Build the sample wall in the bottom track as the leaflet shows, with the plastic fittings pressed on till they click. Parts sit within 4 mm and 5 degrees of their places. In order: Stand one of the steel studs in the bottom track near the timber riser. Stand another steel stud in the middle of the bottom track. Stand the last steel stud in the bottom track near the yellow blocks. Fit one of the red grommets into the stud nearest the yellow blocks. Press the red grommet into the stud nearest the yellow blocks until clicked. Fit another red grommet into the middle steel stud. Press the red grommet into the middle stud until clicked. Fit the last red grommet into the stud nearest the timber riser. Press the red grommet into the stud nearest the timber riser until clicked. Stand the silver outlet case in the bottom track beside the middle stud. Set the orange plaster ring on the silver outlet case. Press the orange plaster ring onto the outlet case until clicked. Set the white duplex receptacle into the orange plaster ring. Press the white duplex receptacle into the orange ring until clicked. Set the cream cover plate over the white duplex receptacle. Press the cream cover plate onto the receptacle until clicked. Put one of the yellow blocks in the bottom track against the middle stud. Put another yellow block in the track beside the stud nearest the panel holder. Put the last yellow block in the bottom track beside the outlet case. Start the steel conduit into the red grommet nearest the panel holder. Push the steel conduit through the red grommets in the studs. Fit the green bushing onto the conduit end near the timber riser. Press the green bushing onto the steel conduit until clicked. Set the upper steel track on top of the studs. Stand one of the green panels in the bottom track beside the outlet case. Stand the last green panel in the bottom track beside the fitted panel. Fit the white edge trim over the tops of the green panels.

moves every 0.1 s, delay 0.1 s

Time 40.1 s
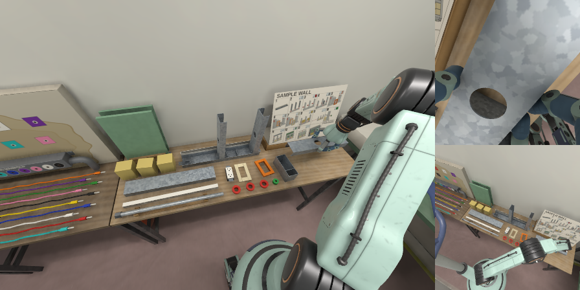C550 R629649375491598515518516403050t500448646i510522640m490521640e589540309 E488550

hold
hold
Ri489476489m510476489
R500499499
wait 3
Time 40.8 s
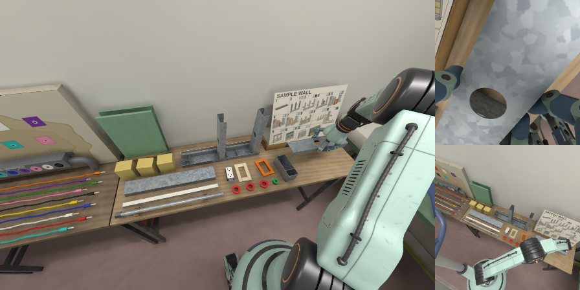C550 R629649375491598515518516403050t500448646i510521640m490521640e589540309 E488550

B500501500
B498505500
B496511500
B495518500
B493523500
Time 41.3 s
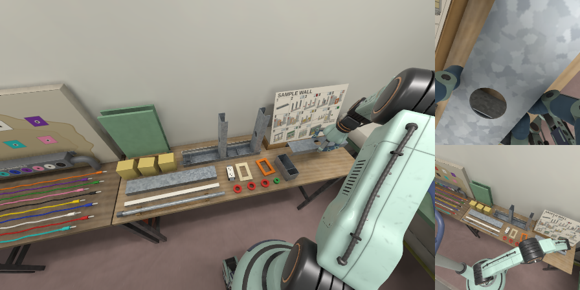C550 R629649375491598515518516403050t500448646i510521640m490521640e588540309 E488550

B492527500
B491530500
B490533500
Ri490475489m510475489 B489534500
